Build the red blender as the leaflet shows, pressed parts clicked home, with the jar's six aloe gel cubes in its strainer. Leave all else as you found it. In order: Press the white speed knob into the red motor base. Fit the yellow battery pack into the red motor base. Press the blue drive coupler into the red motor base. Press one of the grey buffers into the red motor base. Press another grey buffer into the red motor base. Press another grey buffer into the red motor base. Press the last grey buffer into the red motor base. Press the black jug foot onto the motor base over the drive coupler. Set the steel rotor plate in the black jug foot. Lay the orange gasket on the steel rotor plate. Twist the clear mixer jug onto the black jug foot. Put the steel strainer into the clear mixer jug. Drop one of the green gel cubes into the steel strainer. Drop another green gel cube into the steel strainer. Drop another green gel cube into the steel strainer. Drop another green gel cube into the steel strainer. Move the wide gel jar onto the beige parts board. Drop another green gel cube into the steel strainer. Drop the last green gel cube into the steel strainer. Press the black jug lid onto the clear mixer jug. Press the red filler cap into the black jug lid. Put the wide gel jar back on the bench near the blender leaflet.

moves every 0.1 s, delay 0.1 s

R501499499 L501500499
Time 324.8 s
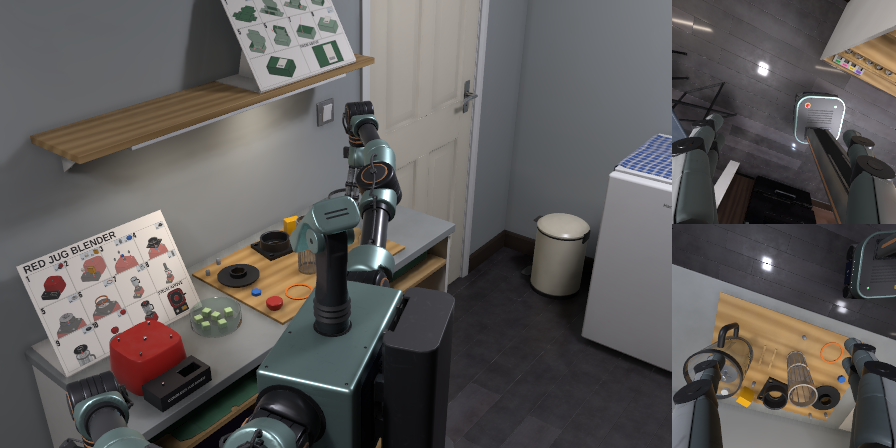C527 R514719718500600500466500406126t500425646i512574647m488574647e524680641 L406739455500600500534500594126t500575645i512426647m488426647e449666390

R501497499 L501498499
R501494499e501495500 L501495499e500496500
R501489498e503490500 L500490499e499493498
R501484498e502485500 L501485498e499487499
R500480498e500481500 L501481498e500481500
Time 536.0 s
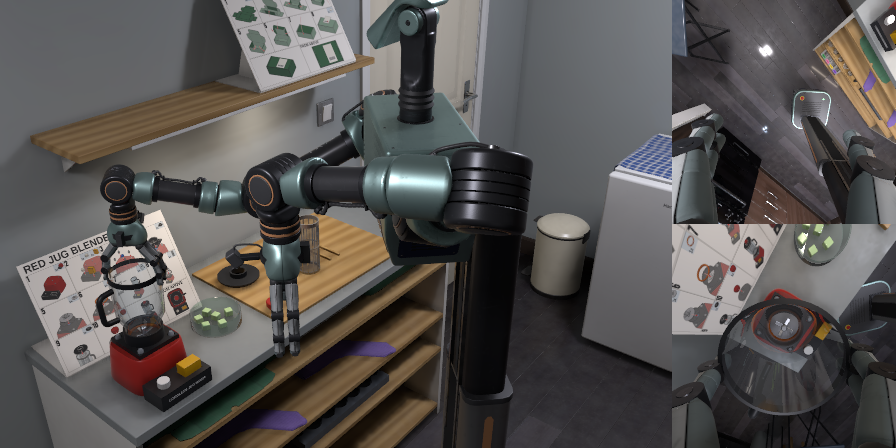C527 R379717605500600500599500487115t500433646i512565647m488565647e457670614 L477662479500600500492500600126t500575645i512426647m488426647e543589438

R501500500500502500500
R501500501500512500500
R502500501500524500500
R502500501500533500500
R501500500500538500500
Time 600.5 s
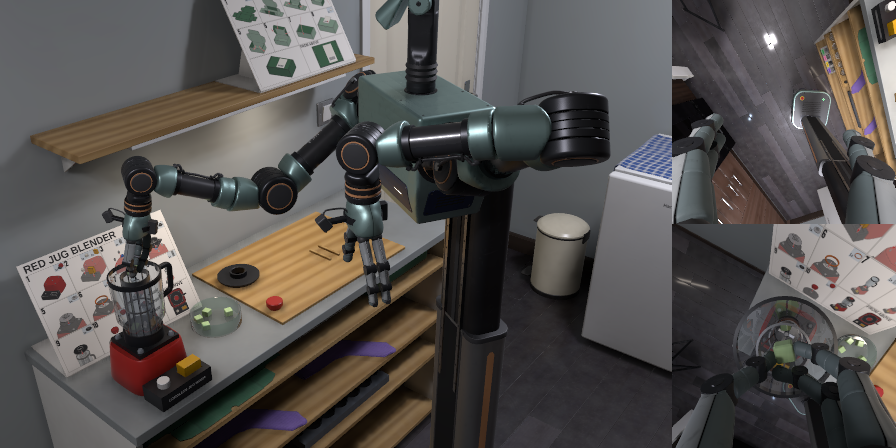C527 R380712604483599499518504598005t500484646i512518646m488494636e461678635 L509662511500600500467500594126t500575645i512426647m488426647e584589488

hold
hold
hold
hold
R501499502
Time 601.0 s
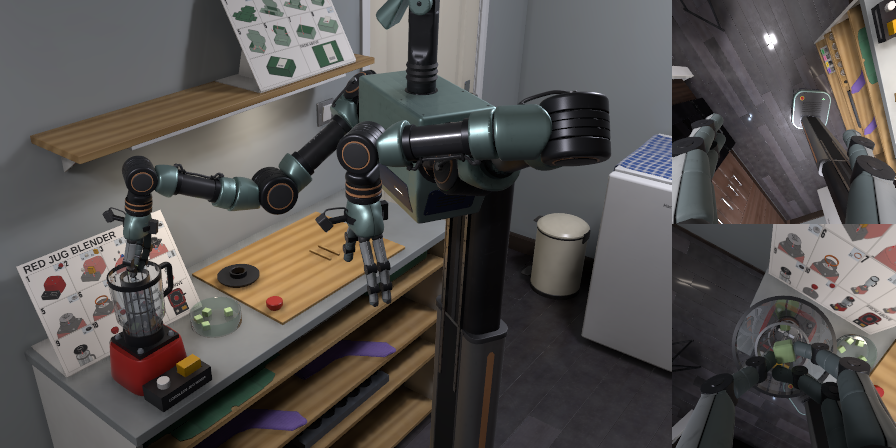C527 R380712605483598499518504598005t500484646i512518646m488494636e461678635 L509662511500600500467500594126t500575645i512426647m488426647e584589488

hold
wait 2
Rt500498499i500502500
Ri500502499
Rt500497499i500502499
Rt500497500i500503500
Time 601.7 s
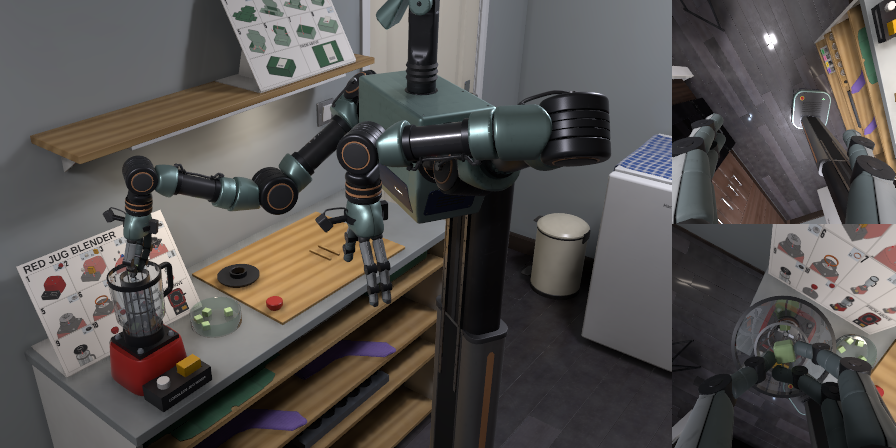C527 R381712605483598499518504598007t500483645i512519646m488494636e461678635 L509662511500600500467500594126t500575645i512426647m488426647e584589488

Rt500496500i500504501
Rt500495500i500503501
hold
Ri500501501
hold
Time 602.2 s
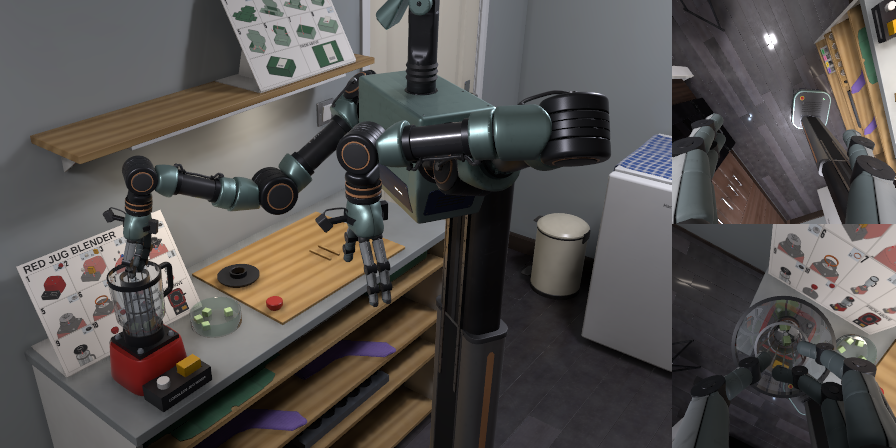C527 R381712605482598499518504598015t500476645i512523646m488494636e461678635 L509662511500600500467500594126t500575645i512426647m488426647e584589488

hold
R504491507498497503500
R509483514497493506500
R515484523496489510500
R519490528496487514500
R523494534496484515500
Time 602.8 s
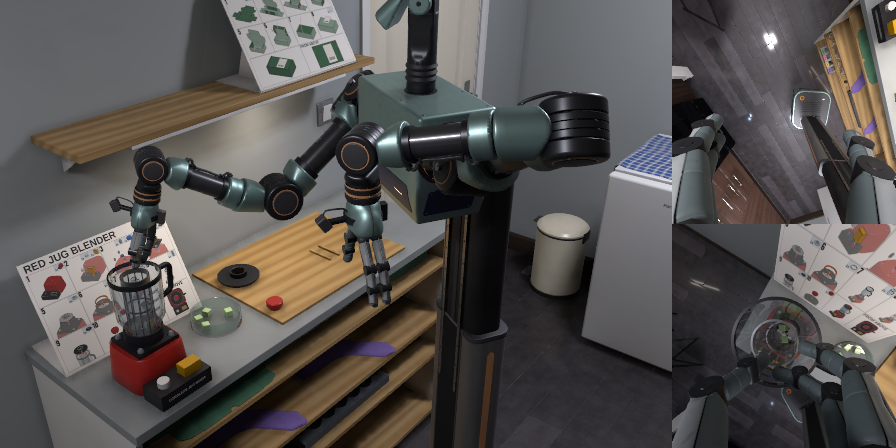C527 R383707609475596493508509599016t500476645i512523647m488494636e465685639 L509662511500600500467500594126t500575645i512426647m488426647e584589488

R527495541498481513500
R530500547500478511500
R529511546502477507500
R526523541503479503500
R520537531503484500500
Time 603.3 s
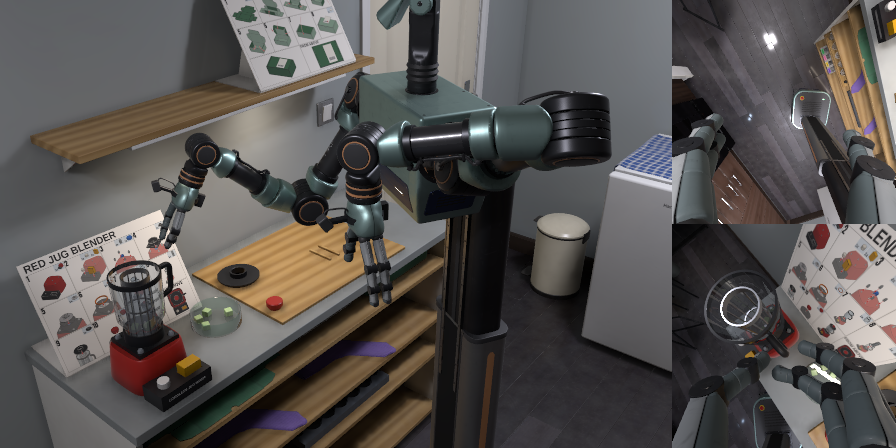C527 R397707630459589478471510595016t500476645i512523647m488494636e480701669 L509662511500600500467500594126t500575645i512426647m488426647e584589488

R515548522502489497500
R510553514502493496500
R508555511502494496500
R508556510502494496500
R508555512502494496500
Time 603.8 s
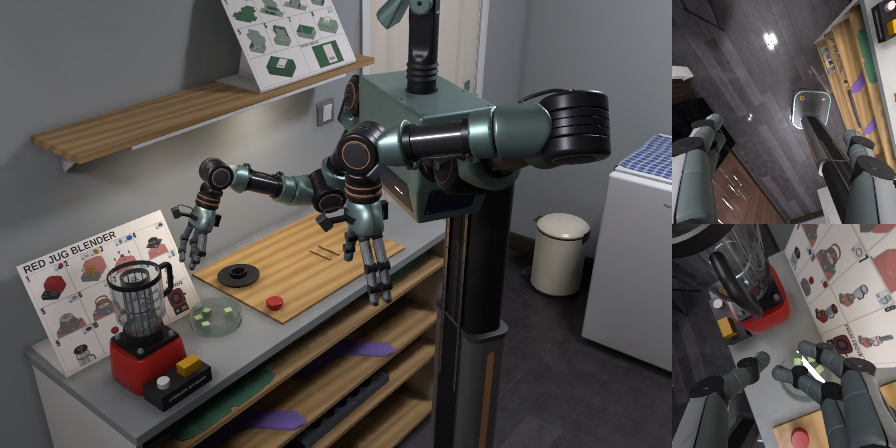C527 R404735642469592475451507587016t500476645i512523647m488494636e494704687 L509662511500600500467500594126t500575645i512426647m488426647e584589489

R508555512502494496500
R507552511502494496500
R508551511502494496500
R506543509501495497500
R505531507501496498500
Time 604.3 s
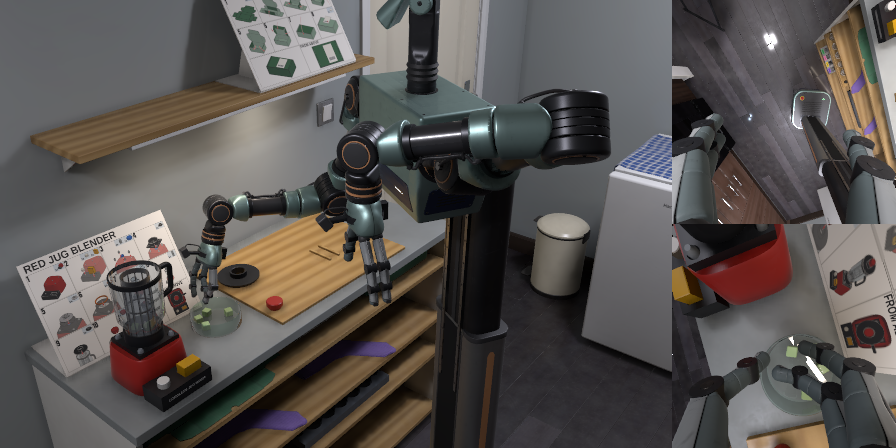C527 R408761647478594475443508582016t500476645i512523647m488494636e497705686 L509662511500600500467500594126t500575645i512426647m488426647e584589489

R503520504501498498500
R502509502
R502501501500500500500
hold
R501499501
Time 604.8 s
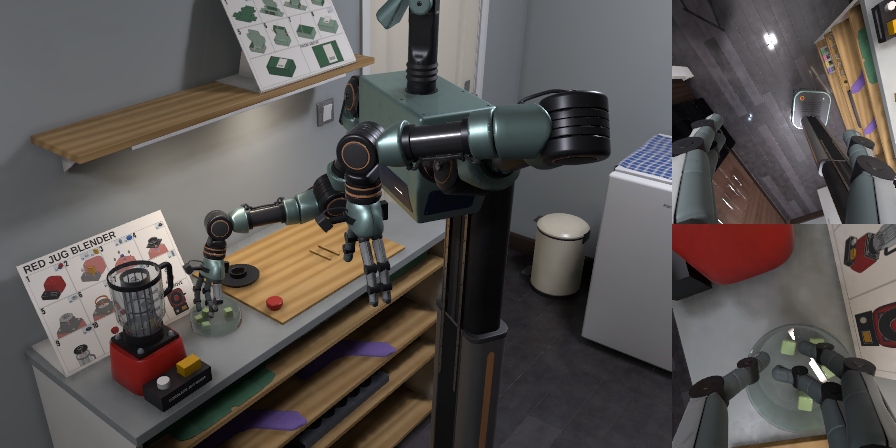C527 R409771649482595475440509580016t500476645i512523647m488494636e496705684 L509662511500600500467500594126t500575645i512426647m488426647e584589489

hold
hold
hold
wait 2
R501500501498504503500
R502501501496509505500
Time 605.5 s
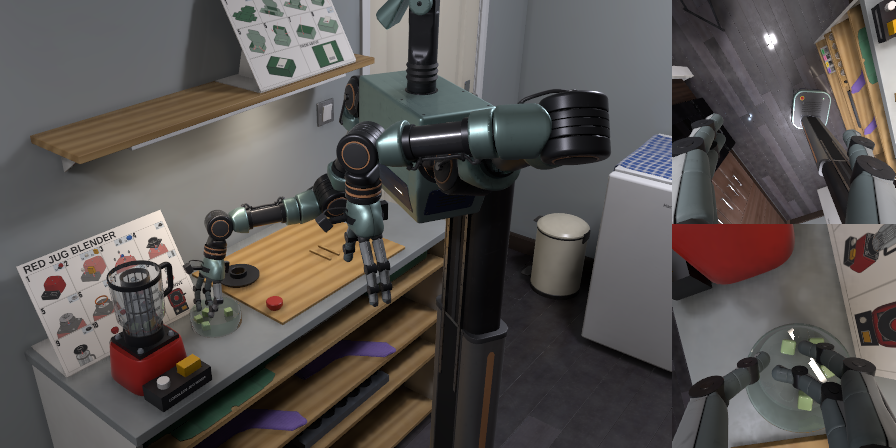C527 R409771649481595475441509580016t500476645i512523647m488494636e496705684 L509662511500600500467500594126t500575645i512426647m488426647e584589489

R503503502493513508500
R504506502491516510500
R504511502492513508500
R502515501494509505500
R501518500497505503500
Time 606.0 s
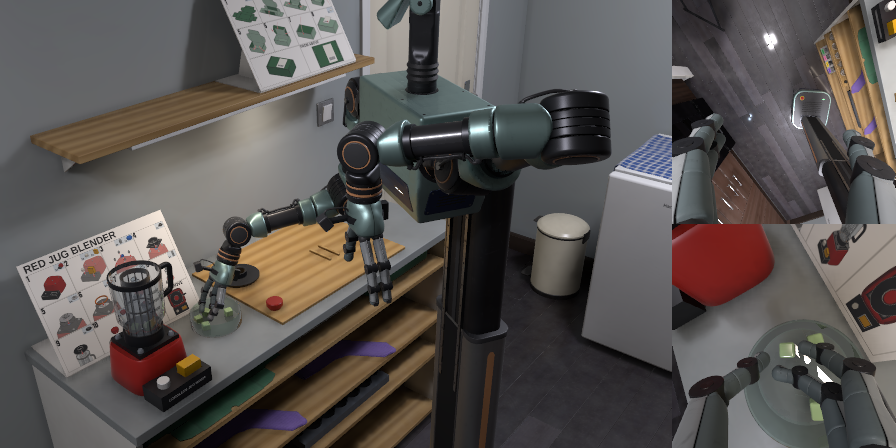C527 R410775650463588470458513590016t500476645i512523647m488494636e506706689 L509662511500600500467500594126t500575645i512426647m488426647e584589489

R500518500
R500515500
R501512500
hold
hold
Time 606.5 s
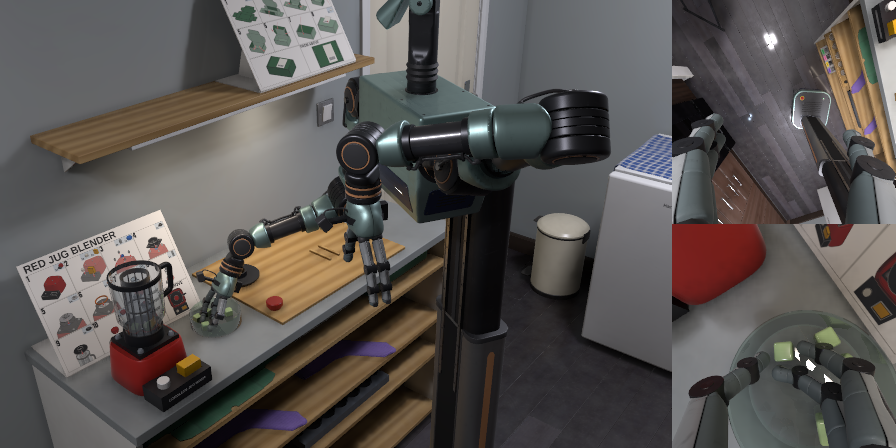C527 R410783649460586470461513591015t500476645i512522646m488494636e506707686 L509662511500600500467500594126t500575645i512426647m488426647e584589489

R501503501i500502501
Ri500503501
Rt500503501i500498501
Rt500502501i500495499
Rt500504500i500499500
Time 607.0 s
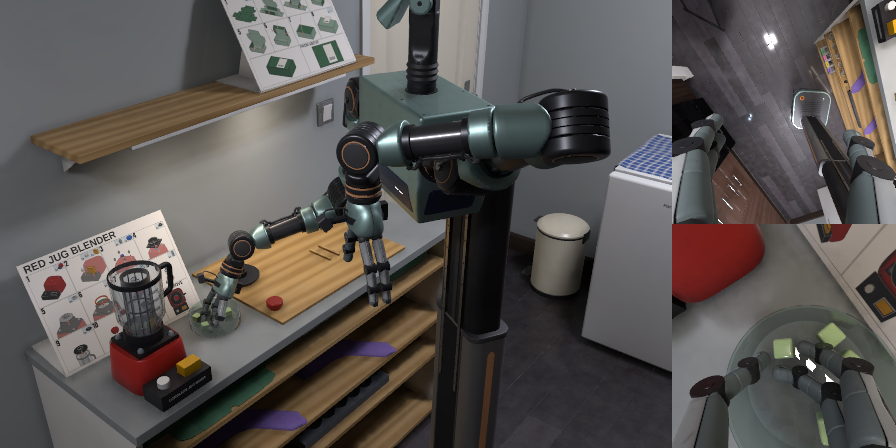C527 R410784649460587470461514591014t500477646i512521647m488494636e506707685 L509662511500600500467500594126t500575645i512426647m488426647e584589489

Rt500505499i500496499
Rt500505500i500495499
R501499501t500505500
Rt500504500i500495499
Rt500505499i500495498
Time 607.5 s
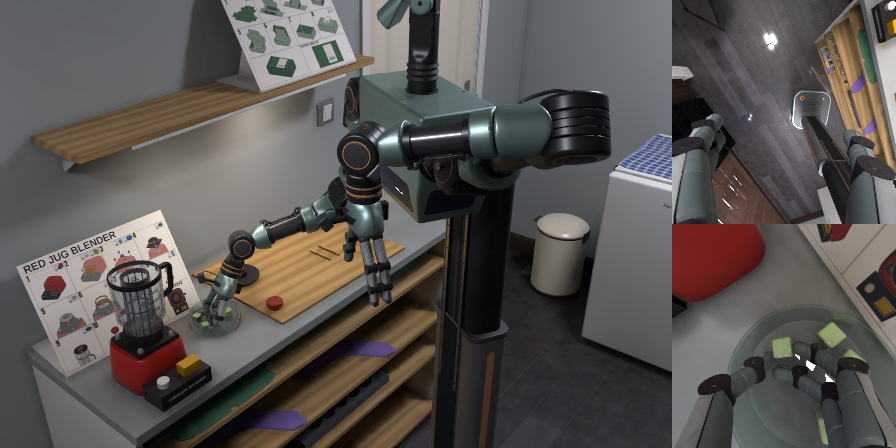C527 R410784649460587470461514591006t500483646i512517646m488494636e506707686 L509662511500600500467500594126t500575645i512426647m488426647e584589489

Rt500505499
hold
hold
R500489500
R499476499
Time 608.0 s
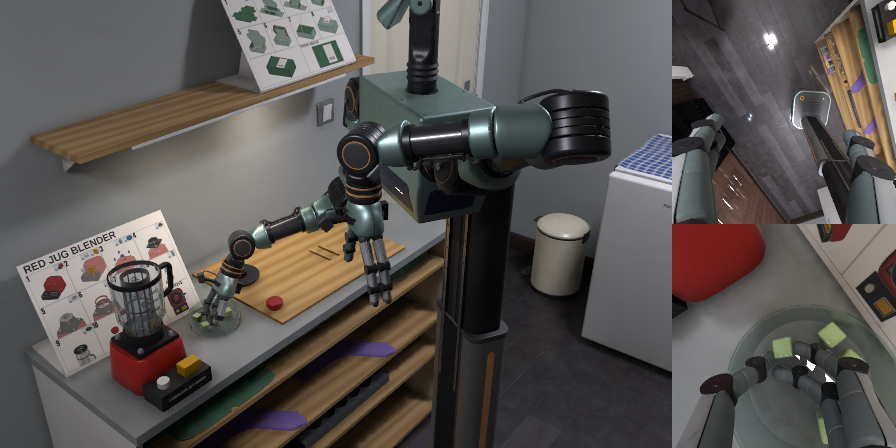C527 R410783649460587470461514591005t500484646i512517646m488494636e506707686 L509662511500600500467500594126t500575645i512426647m488426647e584589489

R498461497500500502500
R497451495500500503500
R496447493500501503500
R495446492499501503500
R495445492499500503500
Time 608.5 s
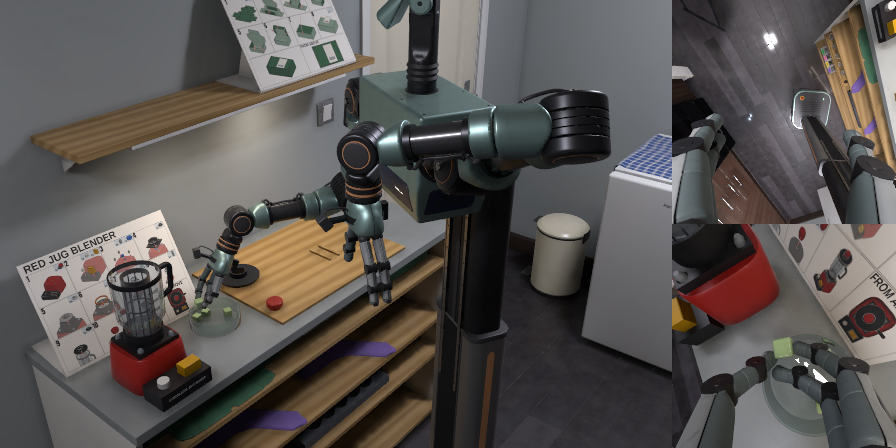C527 R408760646457585470461512591005t500484646i512517646m488494636e508706691 L509662511500600500467500594126t500575645i512426647m488426647e584589489

R495446491499500503500
R494445491500501503500
R495446492500501503500
R495445492500500503500
R495446492499500503500
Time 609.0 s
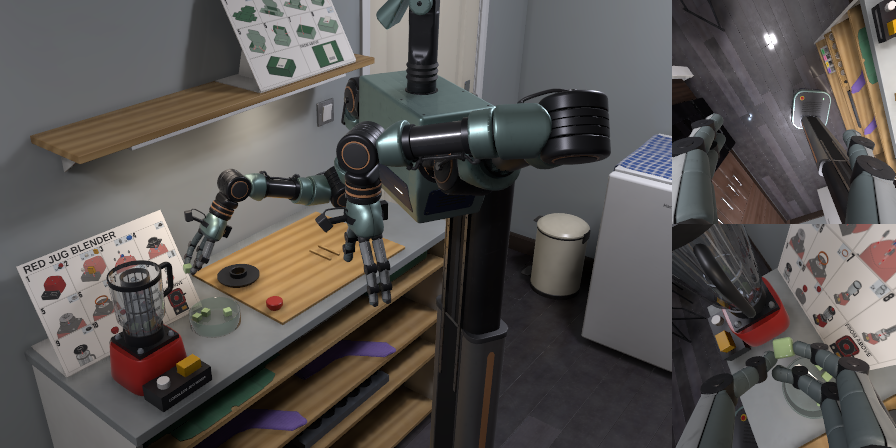C527 R405728641451582470461510592005t500484646i512517646m488494636e500703695 L509662511500600500467500594126t500575645i512426647m488426647e584589489

R494445491499500503500
R493446490500501503500
R490449484501501502500
R486456477502501500500
R478470468504501496500
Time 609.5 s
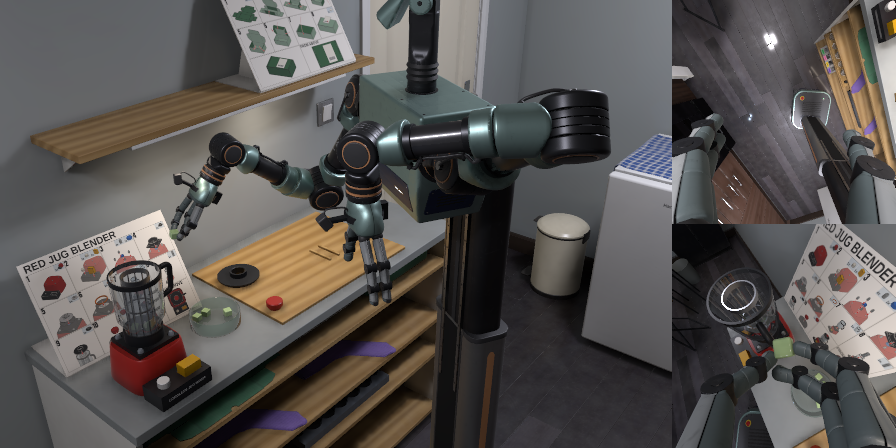C527 R399701634448580471462508592005t500484646i512517646m488494636e485702682 L509662512500600500467500594126t500575645i512426647m488426647e584589489

R472487460506501492500
R471504456508501488500
R474516459509501485500
R478521466509501483500
R482522475508501484500
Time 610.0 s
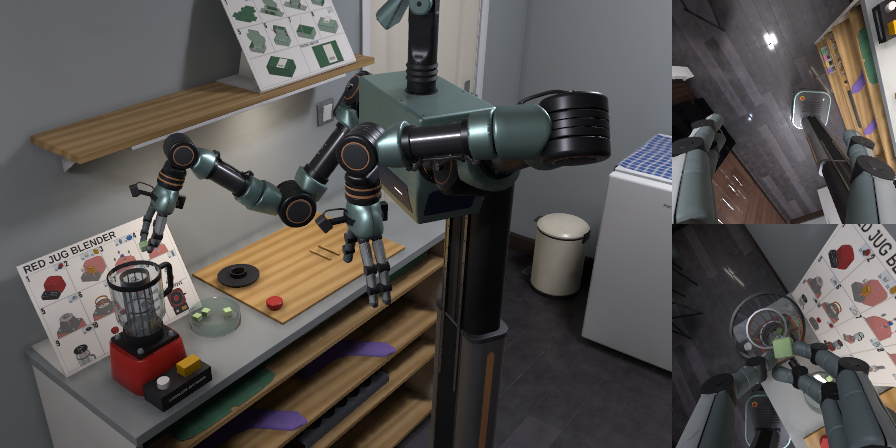C527 R385704612468593485465503594005t500484646i512517646m488494636e469690645 L509662511500600500467500594126t500575645i512426647m488426647e584589489

R485521481507500486500
R489517486505500490500
R494511492504500494500
hold
R501500500
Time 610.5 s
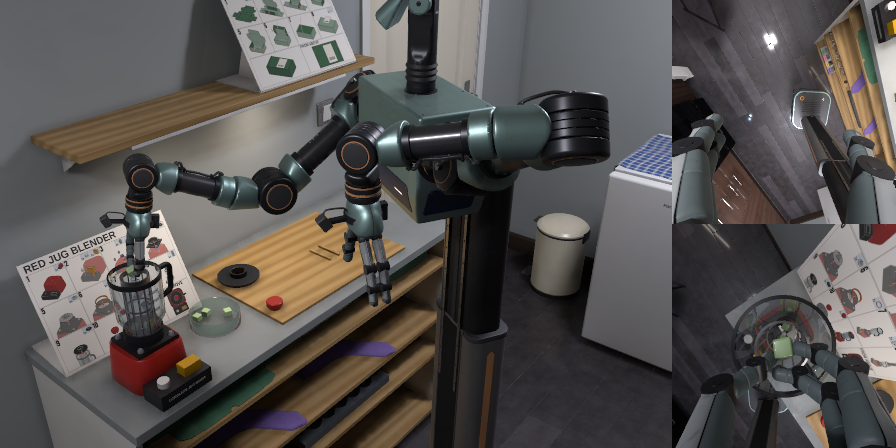C527 R380712605484599494466500594005t500484646i512517646m488494636e461679638 L509662511500600500467500594126t500575645i512426647m488426647e584589488

hold
hold
Rt500498499i500502499
hold
Rt500497499i500502499
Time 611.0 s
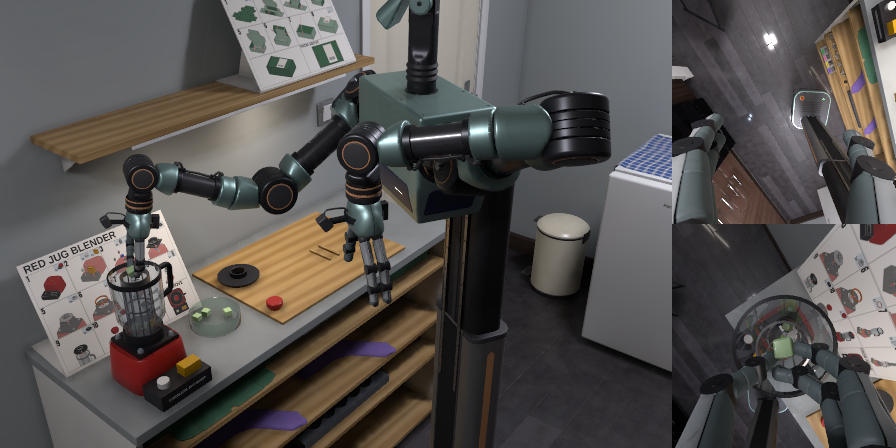C527 R381712605484598494466500594007t500483645i512519645m488494636e461679637 L509662511500600500467500594126t500575645i512426647m488426647e584589488

Rt500497499i500503500
Rt500496500i500504501
Rt500495501i500503501
Rt500496501
R501499502i500501501
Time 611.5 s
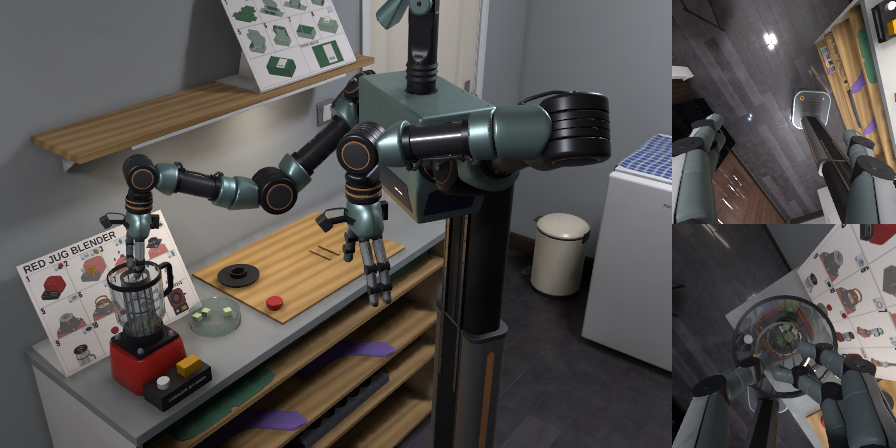C527 R381712605484598494466500594013t500478645i512522646m488494636e461679637 L509662511500600500467500594126t500575645i512426647m488426647e584589488

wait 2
R503490504500497501500
R505482507501491504500
R508482512502483508500
R512488516504476511500
R513492518506473513500
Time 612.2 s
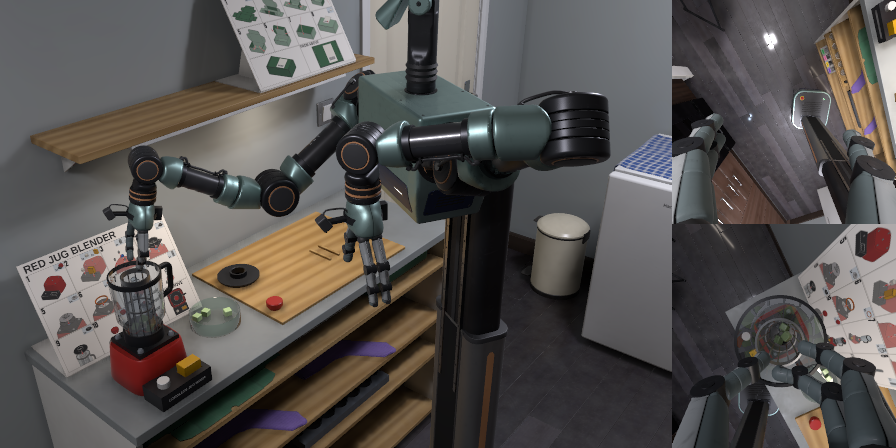C527 R382707608479597493454497589015t500476646i512523647m488494636e463682639 L509662511500600500467500594126t500575645i512426647m488426647e584589488

R513496518507473513500
R513499518508472513500
R513500518510472512500
R513500518511472511500
R512500519512473510500
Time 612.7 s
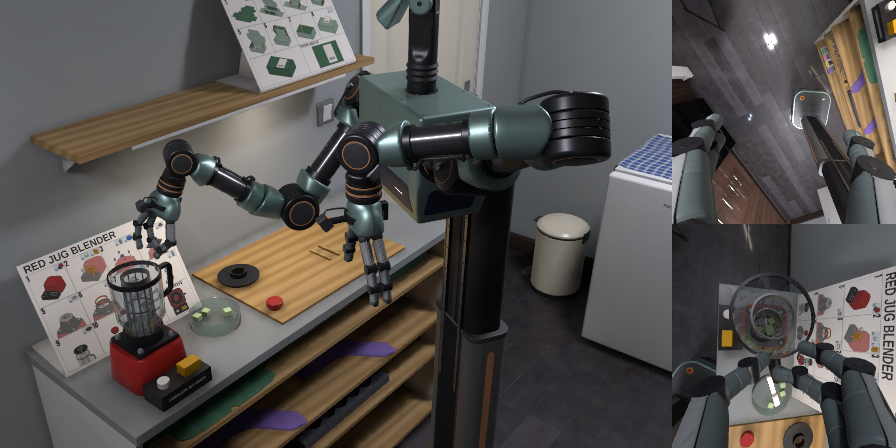C527 R389705617459591490418469549015t500476646i512523647m488494636e476697647 L509662511500600500467500594126t500575645i512426647m488426647e584589488

R512500519514473508500
R513500518515473507500
R513499518516473506500
R513499519516473504500
R512500519516473502500
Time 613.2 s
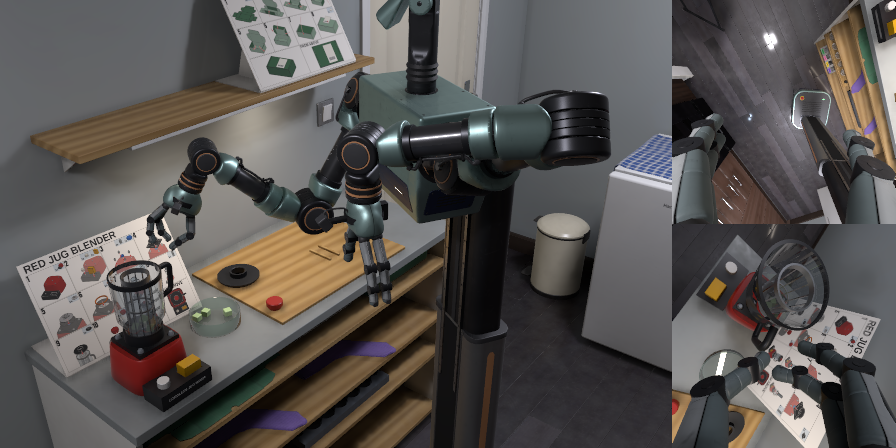C527 R395705627451587490413451494015t500476646i512523647m488494636e483702656 L509662511500600500467500594126t500575645i512426647m488426647e584589488

R512500519517473501500
R512500519517473501500
R512500518517473500500
R512502518517473498500
R512503518517473497500
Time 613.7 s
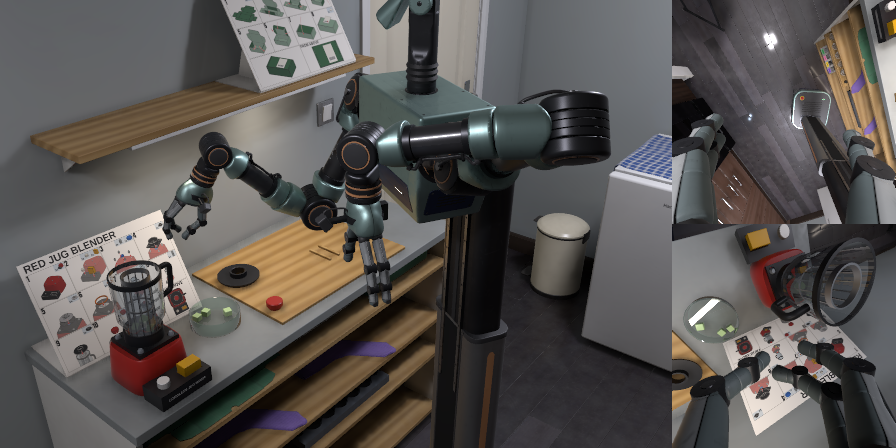C527 R401705636454588494432460439015t500476646i512523647m488494636e484703666 L509662511500600500467500594126t500575645i512426647m488426647e584589489

R512507518516473496500
R512511518516473495500
R512516518516473494500
R512522518516473492500
R511531516514474490500
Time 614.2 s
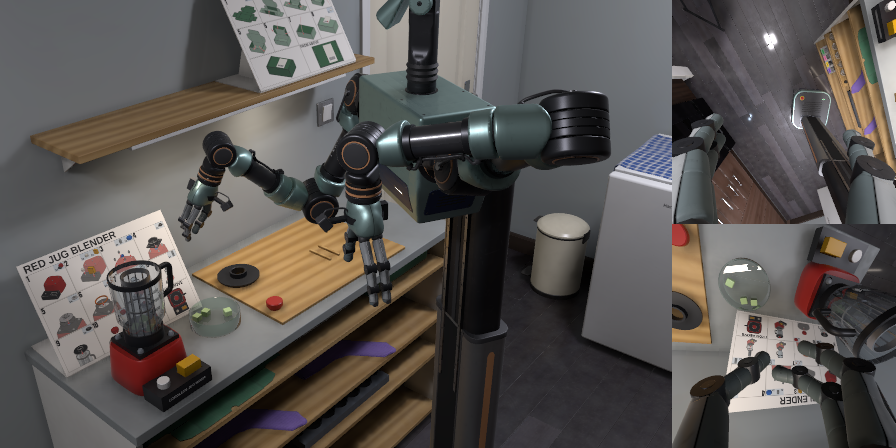C527 R406711645462593499465485407015t500476646i512523647m488494636e486704673 L509662511500600500467500594126t500575645i512426647m488426647e584589489

R510541515514474487500
R509547515513476486500
R509551514512476485500
R509551513510477484500
R509551513509477483500
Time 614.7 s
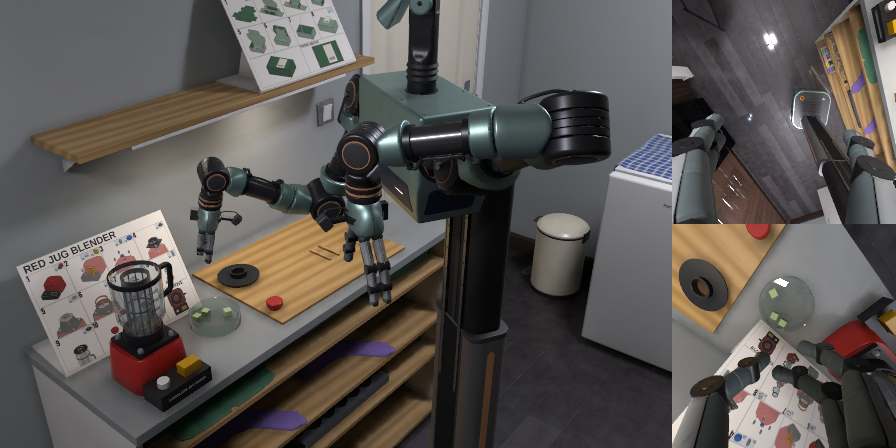C527 R412736654485598511516514402015t500476646i512523647m488494636e490705675 L509662511500600500467500594126t500575645i512426647m488426647e584589489

R509552513507477483500
R509552513506477483500
R508549513505479483500
R507543511504481485500
R506532509502486489500
